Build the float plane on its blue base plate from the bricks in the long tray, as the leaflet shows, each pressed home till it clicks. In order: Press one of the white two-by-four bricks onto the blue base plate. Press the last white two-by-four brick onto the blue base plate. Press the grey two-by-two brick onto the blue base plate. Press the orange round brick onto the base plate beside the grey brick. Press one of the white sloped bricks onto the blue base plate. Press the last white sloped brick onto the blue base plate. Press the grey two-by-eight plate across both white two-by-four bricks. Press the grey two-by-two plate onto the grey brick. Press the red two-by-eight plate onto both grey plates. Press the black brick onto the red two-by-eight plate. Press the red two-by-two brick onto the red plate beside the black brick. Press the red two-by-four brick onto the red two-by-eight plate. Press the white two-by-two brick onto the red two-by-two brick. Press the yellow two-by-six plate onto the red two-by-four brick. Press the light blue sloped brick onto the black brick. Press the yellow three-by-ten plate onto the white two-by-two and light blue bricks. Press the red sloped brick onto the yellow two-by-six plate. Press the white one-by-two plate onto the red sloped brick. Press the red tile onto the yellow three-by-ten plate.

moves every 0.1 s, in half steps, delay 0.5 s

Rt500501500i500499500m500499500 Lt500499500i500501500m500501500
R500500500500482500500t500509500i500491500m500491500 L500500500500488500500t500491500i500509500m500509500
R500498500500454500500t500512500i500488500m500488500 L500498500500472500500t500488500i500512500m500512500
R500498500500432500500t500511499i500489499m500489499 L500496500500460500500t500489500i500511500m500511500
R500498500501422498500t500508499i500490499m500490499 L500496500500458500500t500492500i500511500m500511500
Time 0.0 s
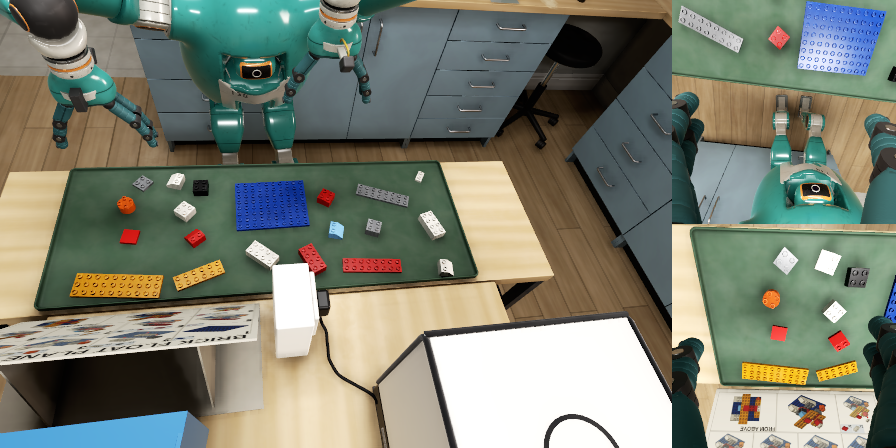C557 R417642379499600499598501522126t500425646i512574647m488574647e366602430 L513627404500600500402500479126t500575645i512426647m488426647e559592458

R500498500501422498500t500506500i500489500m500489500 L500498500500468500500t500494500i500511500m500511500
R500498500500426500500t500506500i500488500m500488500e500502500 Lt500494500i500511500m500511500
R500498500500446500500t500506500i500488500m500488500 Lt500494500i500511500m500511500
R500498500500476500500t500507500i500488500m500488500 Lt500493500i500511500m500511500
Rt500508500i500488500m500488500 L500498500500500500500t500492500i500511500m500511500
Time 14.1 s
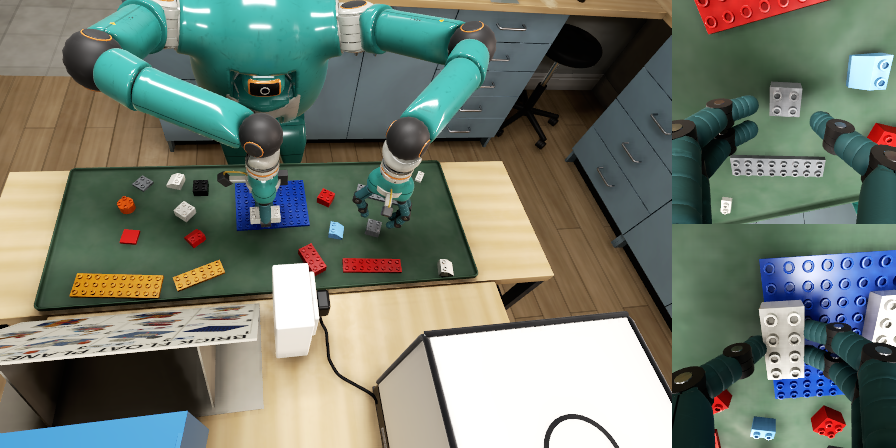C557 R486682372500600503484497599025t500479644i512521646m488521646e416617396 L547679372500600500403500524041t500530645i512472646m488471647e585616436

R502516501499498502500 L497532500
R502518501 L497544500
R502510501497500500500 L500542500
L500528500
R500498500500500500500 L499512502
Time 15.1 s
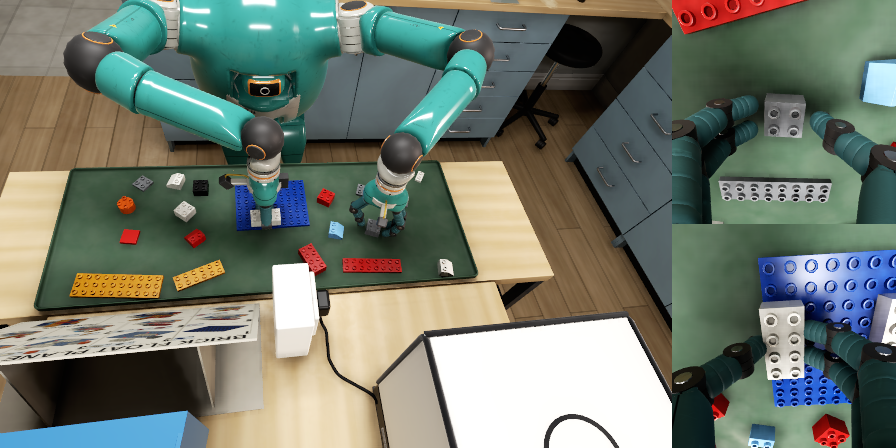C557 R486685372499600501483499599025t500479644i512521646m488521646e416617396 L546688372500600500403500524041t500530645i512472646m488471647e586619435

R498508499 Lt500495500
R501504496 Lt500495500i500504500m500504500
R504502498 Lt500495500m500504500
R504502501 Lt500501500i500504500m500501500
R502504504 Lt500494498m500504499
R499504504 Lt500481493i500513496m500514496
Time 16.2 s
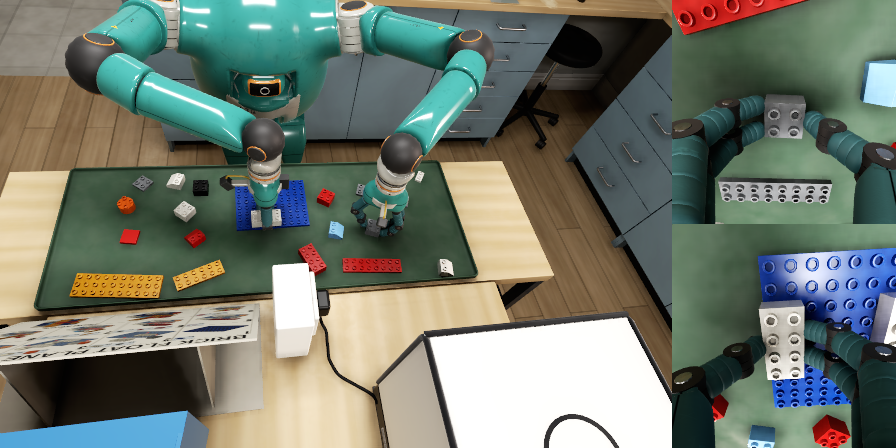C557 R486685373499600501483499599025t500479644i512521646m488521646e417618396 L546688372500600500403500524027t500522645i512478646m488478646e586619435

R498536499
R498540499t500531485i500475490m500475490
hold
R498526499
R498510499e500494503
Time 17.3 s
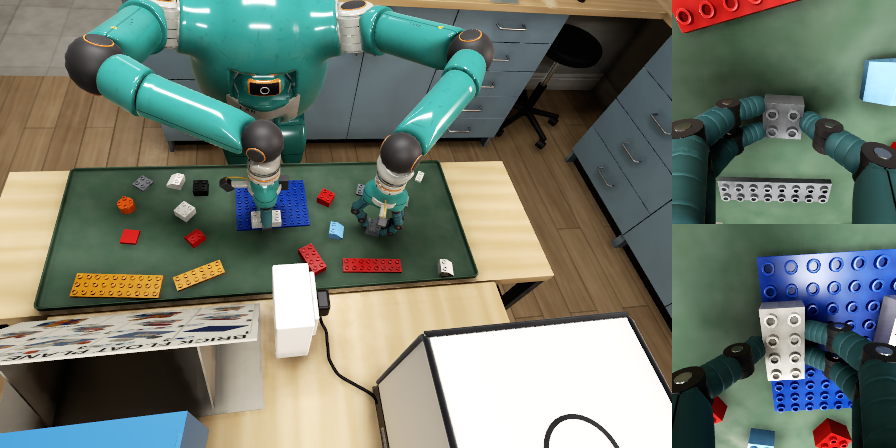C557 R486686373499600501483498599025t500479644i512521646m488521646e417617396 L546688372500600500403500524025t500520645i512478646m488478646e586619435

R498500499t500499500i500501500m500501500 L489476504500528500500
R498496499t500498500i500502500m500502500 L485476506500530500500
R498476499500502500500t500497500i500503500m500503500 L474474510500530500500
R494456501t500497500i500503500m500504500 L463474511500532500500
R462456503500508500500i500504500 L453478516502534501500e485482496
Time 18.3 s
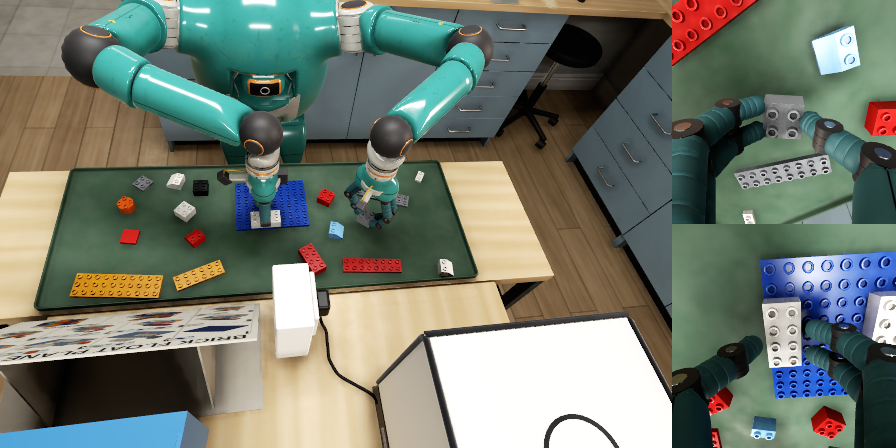C557 R483679373499600501486498599035t500474645i512526646m488526646e413614397 L538679375500600500418500558025t500520645i512478646m488478646e583616434

R384502504500524500500e405498544 L438500522500536503500
R384502504500524500500 L441500522499534502500
R384500504500522500500 L444500522500534500500
R384502504500522503500 L449500518500532500500
R391502505500520503500 L460506514502528501500
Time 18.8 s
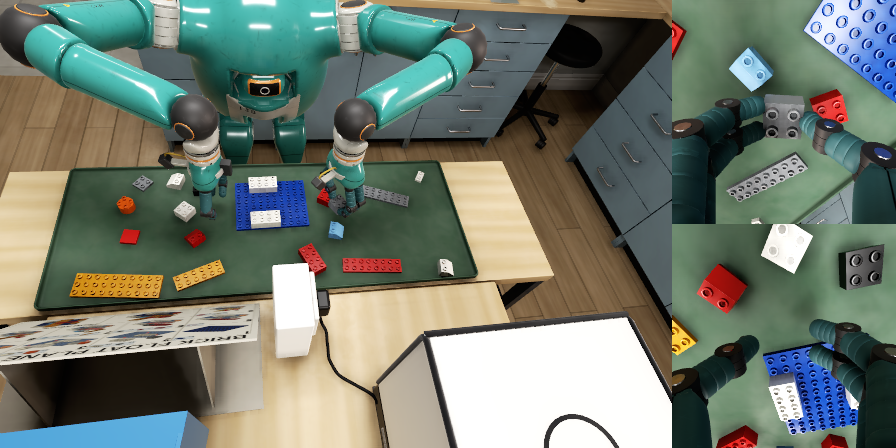C557 R454678373500600501505499600040t500471646i512528646m488528646e386613404 L521678381501600500442500581025t500520645i512478646m488478646e577614430

R405502503500520500500 L471514510502526501500e483502489
R423500503500518500500 L478520508500524500500
R442500502500516503500 L485520506500522500500
R469500501500510503500 L493514502500514500500
R491500498500504500500
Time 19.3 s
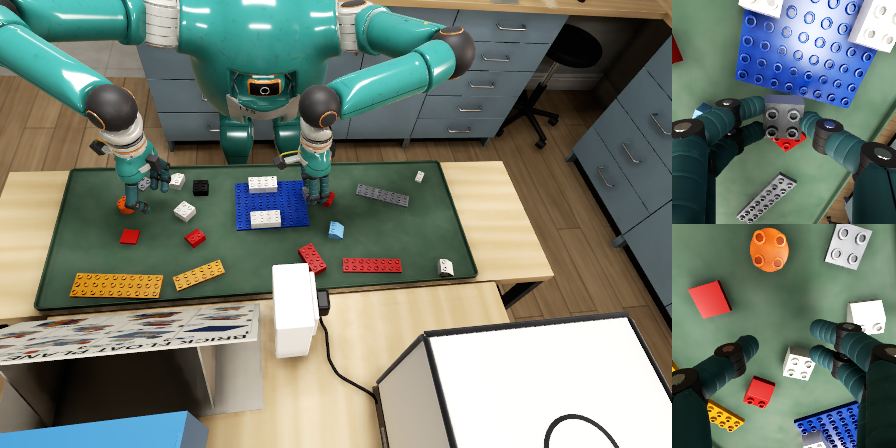C557 R423678375500600500526500597040t500471646i512528646m488528646e363615419 L507678387500600500469500595025t500520645i512478646m488478646e571614425

R501500498
hold
R502504501 L499502502
R506522505500502500500 L497510500497502500500
R512540507499504502500 L497516500
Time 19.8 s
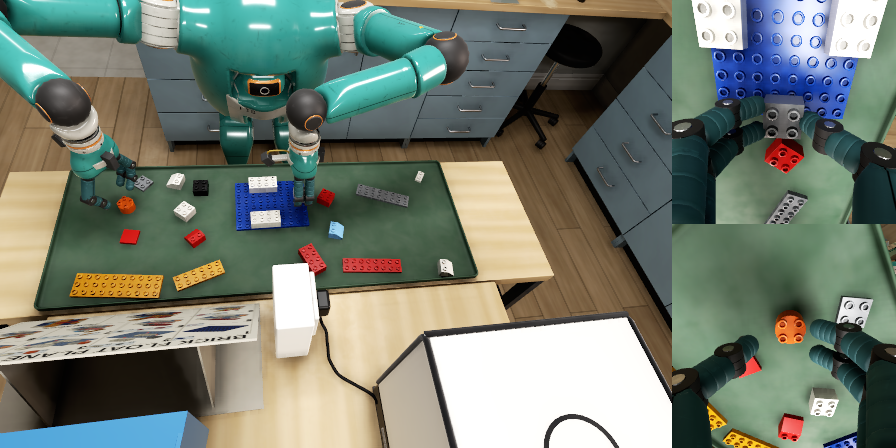C557 R410678375500600500537500593040t500471646i512528646m488528646e356618426 L504682388500600500484500599025t500520645i512478646m488478646e569616424

R509544505499504502500e505500494 L498512499497502500500
R503538503
R500522500 L500500500
hold
hold
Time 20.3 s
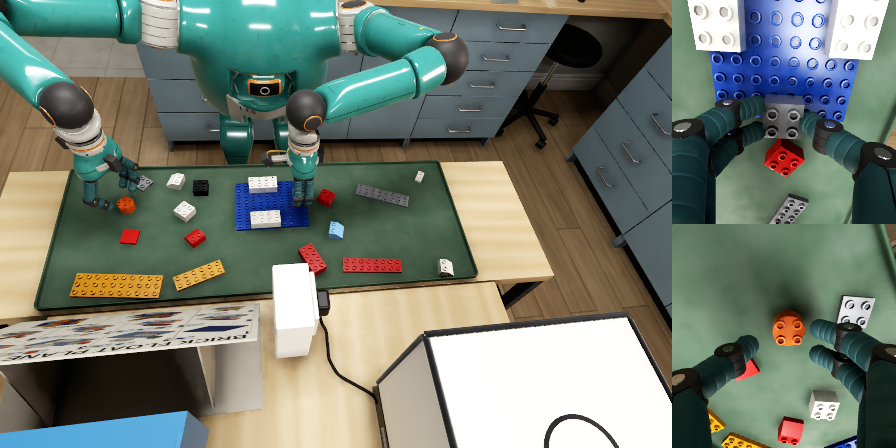C557 R411682376500600500539500592040t500471646i512528646m488528646e356619425 L503684388500600499485501599025t500520645i512478646m488478646e569617423

hold
Rt500506500i500495500m500495500 L502504501
R499500502 L503508500
Rt500506500i500495500m500495500 L500506500
Rt500506500i500495500m500495500 L496504502
Rt500506500i500495500m500495500
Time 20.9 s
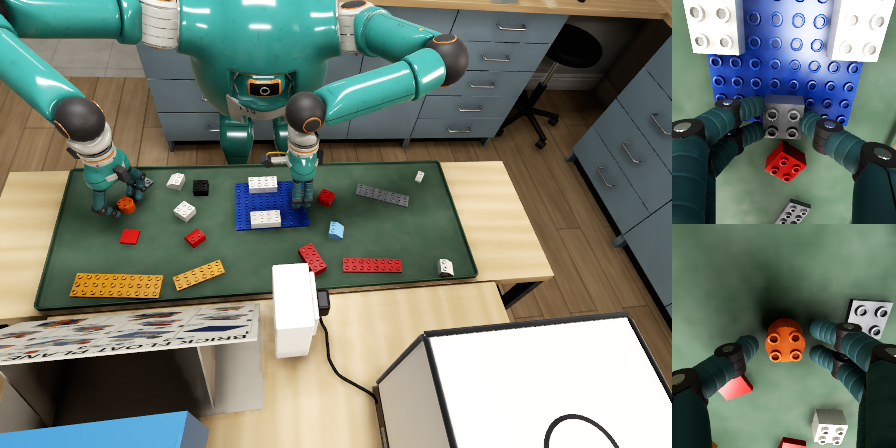C557 R412688376500600500539501592040t500471646i512528646m488528646e356619425 L503685388500600498485502599025t500520645i512478646m488478646e569617423

Rt500506500i500495500m500495500 L497504497
Rt500507498i500496499m500496499 L498504496
Rt500519491i500486495m500486495 L501504496
Rt500530483i500477490m500477490 L504504498
Rt500532482i500475489m500474489 L504506501
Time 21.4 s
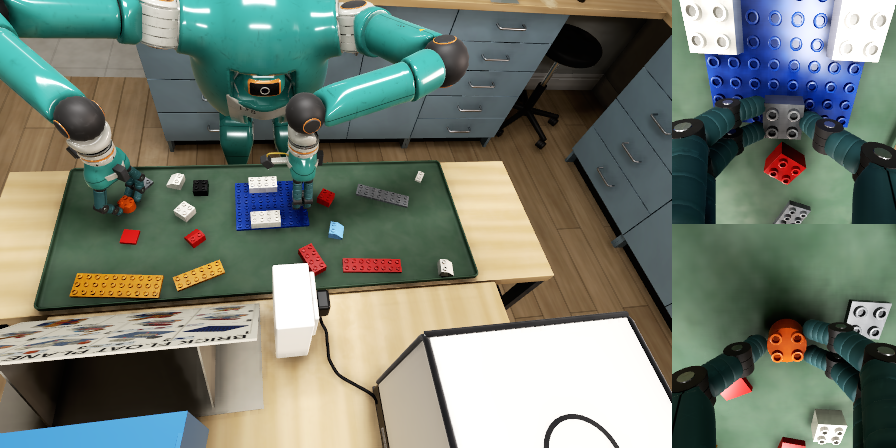C557 R412688376500600499539501592026t500479646i512522647m488522647e356619425 L503685388500600498485502599025t500520645i512478646m488478646e569617423

Ri500474489m500473489 L502512501
L499516502
Rm500473488 L499524502
L499528502
L500528500
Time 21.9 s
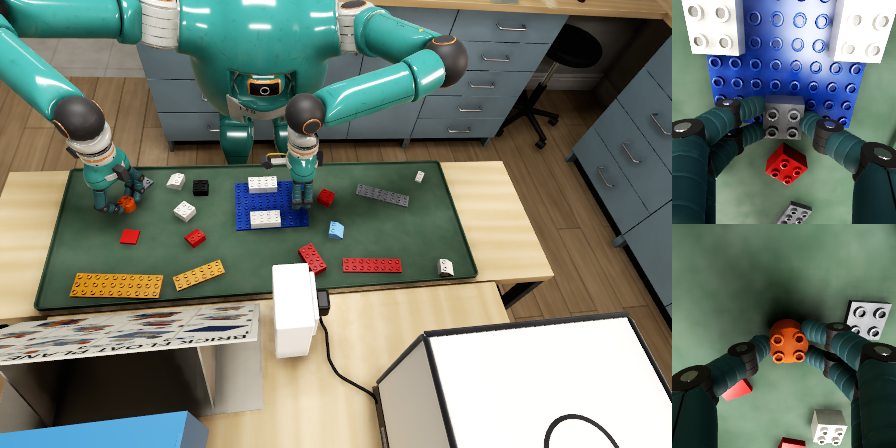C557 R412688376500600500539501592021t500482645i512521646m488521646e356619425 L503686388500600498485502599025t500520645i512478646m488479646e569617423

L500526500t500469484i500525490m500525490
L500516500
L500504500
R501500498 L499504502
L499504502
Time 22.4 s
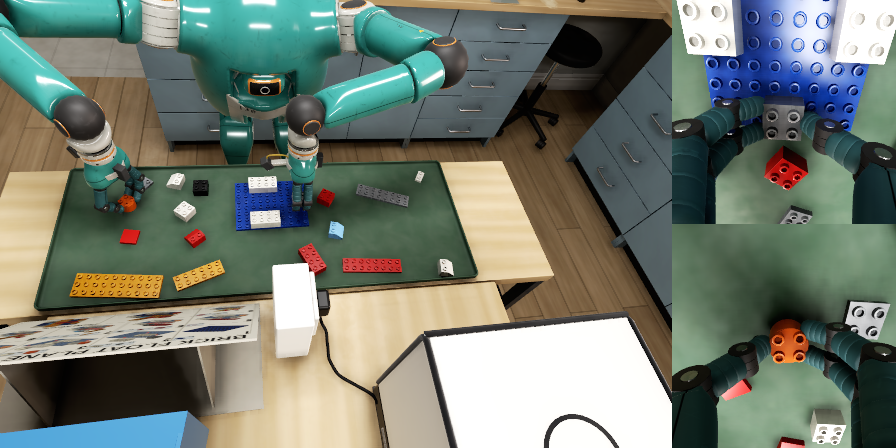C557 R412688376500600499539501592021t500482645i512521646m488521646e356619425 L503687388500600497485503599025t500520644i512478646m488479645e569618423

hold
hold
R503484500500492500500 Lt500483494i500513496m500513496
R509468502500482500500 L500502500t500499500i500501500m500501500
R528464507500472500500 L500500500t500501500i500499500m500499500
R550468512500462500500 L500496500501498498500t500502500i500498500m500498500
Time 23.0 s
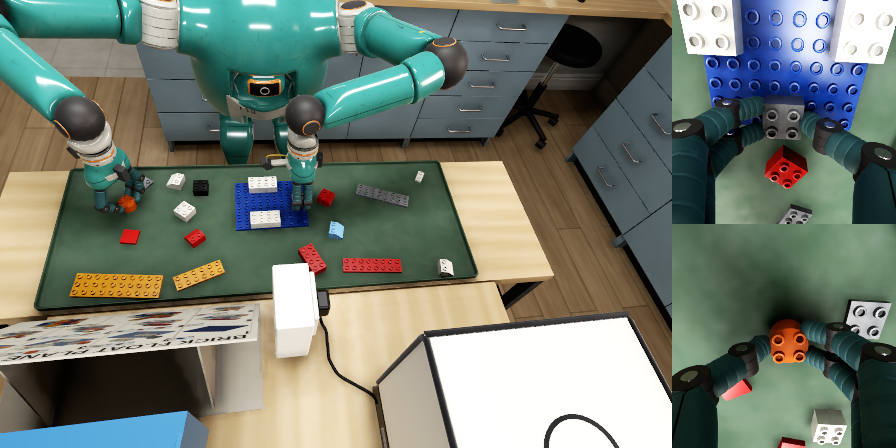C557 R412688376500600500539501592021t500482645i512521646m488521646e356619425 L503686388500600498485502599025t500520644i512478646m488478646e569618423

R571474516502452501500 L500476500500492500500t500503500i500497500m500497500e495478506
R586480520500446500500 L508456496500484500500e500470513
R595486525500444500500 L539456483500460500500t500503500m500498500
R597492526501442498500 L572472468500436500500t500503500i500498500m500498500
R601494525501438498500e566484456 L595488456500422500500t500503500
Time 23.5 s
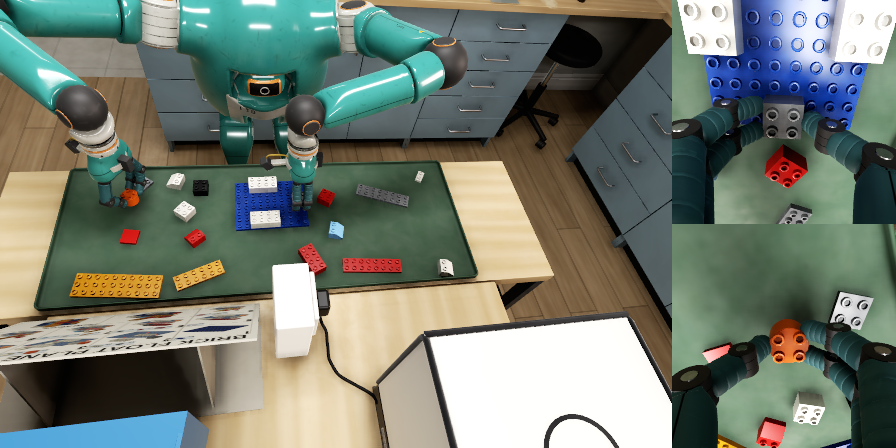C557 R417681378500600499520501598021t500482645i512521646m488521646e358617423 L503686388500600498485502599030t500523645i512476646m488476646e569618423

R601496525501436498500e572484458 L604498450502416501500
R602496526500434500500t500530484i500473488e577488459 L608502448500412500500t500502500
R600498526500434500500e580494461 L608502451500408500500
R600498526500434497500e584498465 L607500450500402500500
R600500526501434498500e585504468 L607502450500400500500
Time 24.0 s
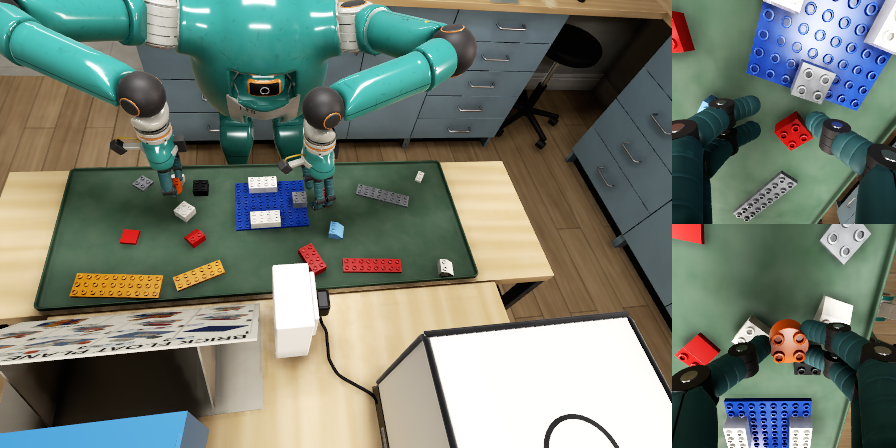C557 R442677384499600500467500594021t500482645i512521646m488521646e374612411 L516678382501600499445502583037t500527645i512473646m488473646e575614428

R601500525501436498500e591504473 L607502450500400500500
R601500525501438498500e594506478 L608502451498400499500
R598500525500442497500e589508485 L608502451498402499500
R592502525498444499500e587508490 L605500449498406499500
R582506522498448499500e581510495 L599502454500412500500
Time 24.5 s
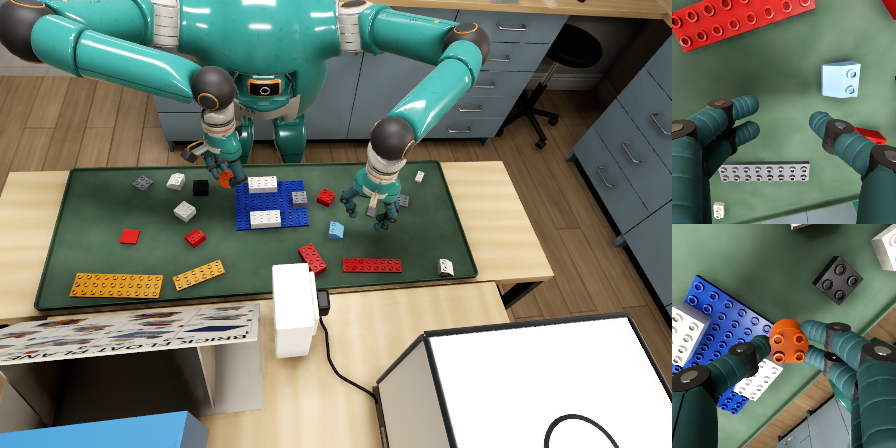C557 R469677391499600500418499558021t500482645i512521646m488521646e396611401 L545678368500600500401500510039t500529645i512472646m488473646e582616433

R570512518501452498500 L588502458498418499500
R550524512501458498500 L572502465500422497500
R528530507498466499500 L553498473498430499500
R510522503498482499500 L527498486498456499500
hold
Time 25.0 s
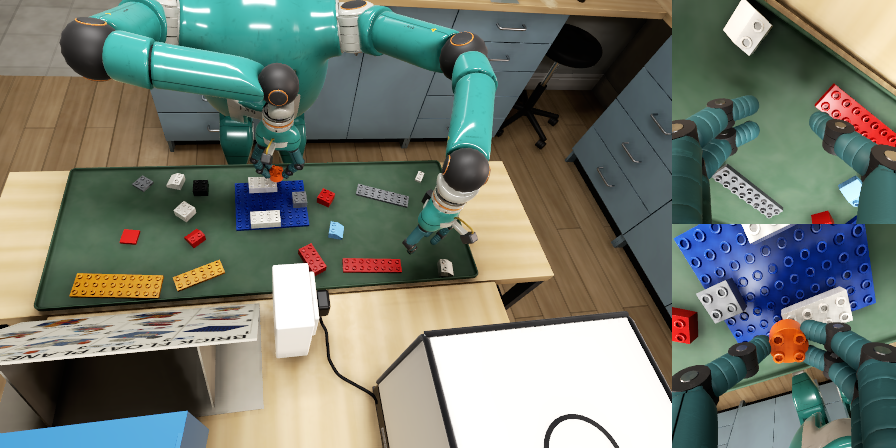C557 R495677398499600500400499507021t500482645i512521646m488521646e421613398 L574678355499600501430500429040t500529645i512472646m488473646e579620429

hold
R498500499500500500500
hold
hold
R503510500499498504500 L503520500500498500500t500497500i500502500m500502500
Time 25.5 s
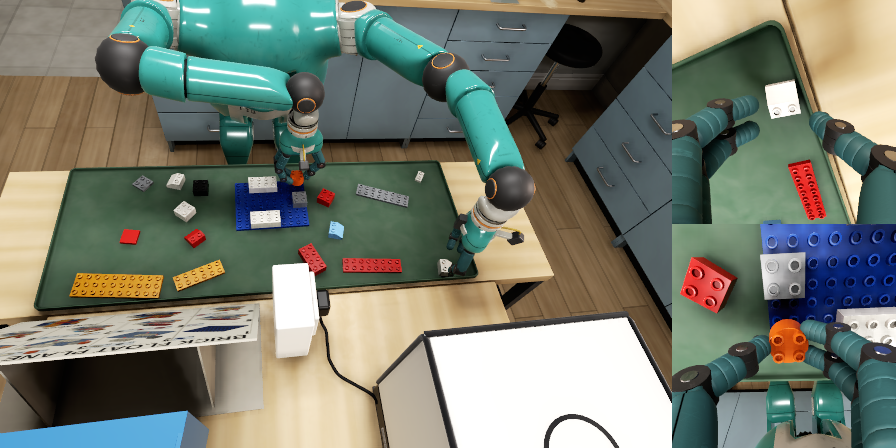C557 R502682400500600500401500483021t500482645i512521646m488521646e428617397 L585679349499600500472500404040t500529645i512472646m488473646e573625423

R504518498498498509500 L503540500500496500500t500493499i500505499m500505499
R504516498 L503546500t500498500i500502500m500502500
R501506498497500503500 L500536500t500491498i500508499m500507499
L500520500t500502501i500499501m500499501
hold
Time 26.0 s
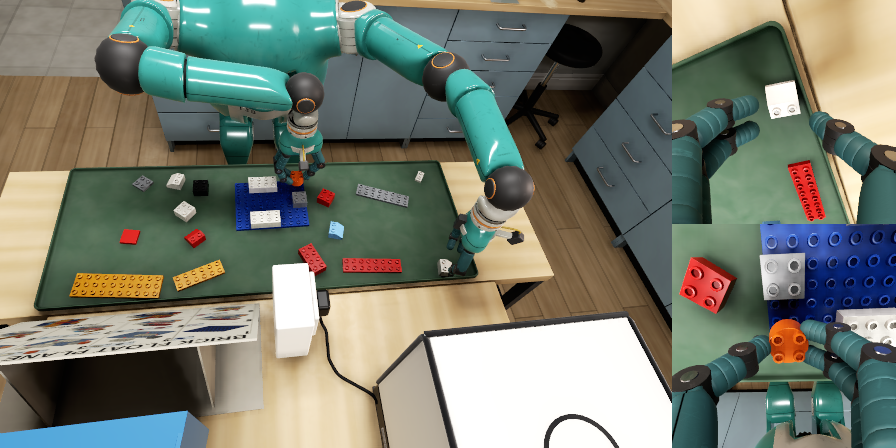C557 R502683399499600500402498482021t500482645i512521646m488521646e429617397 L586680349500600500472500404039t500529645i512473646m488473646e573626423

Rt500529485m500472488 Lm500497501
L500500500t500503501
Lt500503501
Lt500497500i500504500m500504500
R501504498 Lt500495499i500504499m500504499
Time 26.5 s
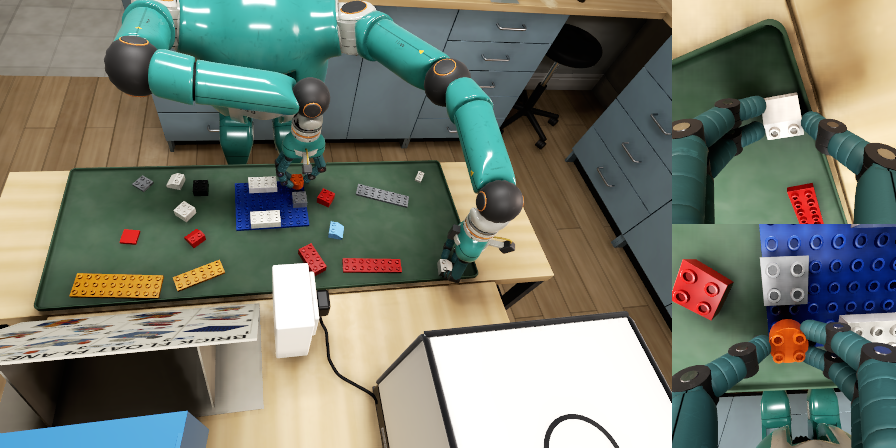C557 R502685399495600498402495482021t500482645i512521646m488521646e431618397 L586687349500600500473500404031t500524645i512476646m488476646e575629423

R501506498501500498500 L497500500499498502500t500484495i500511497m500511497
R503506503 Lt500496499i500503499m500503499
Lt500485494i500509497m500510497
R501504506 Lt500475489i500515495m500518494
R498504506 Lt500472487i500516494m500520493
R497504503 Lt500479491i500509497
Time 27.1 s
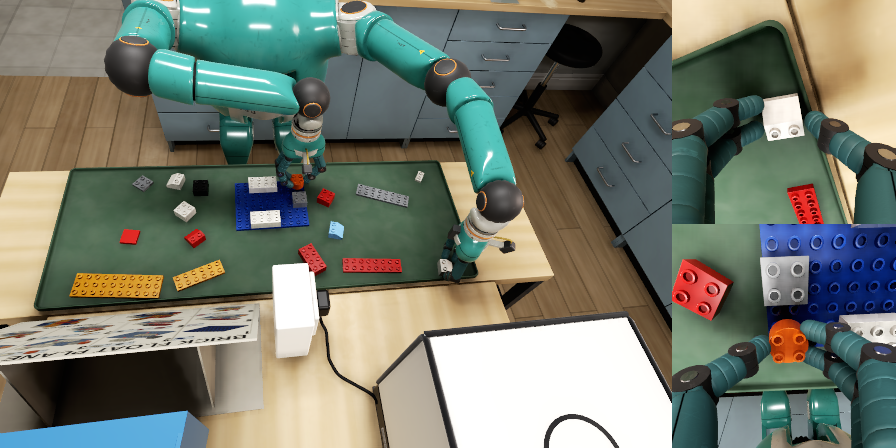C557 R503685399495600498402495482021t500482645i512520646m488521646e431618397 L586687349500600500473500404030t500525646i512478646m488478646e575629423

R496504499 Lt500490497i500499501m500519494
R498504496 Lt500496500i500491504m500515496
R501504496 Lt500500501i500489505m500511497
R501510498 Lt500502501i500489504m500507498
R500516500 Lt500501500i500492502
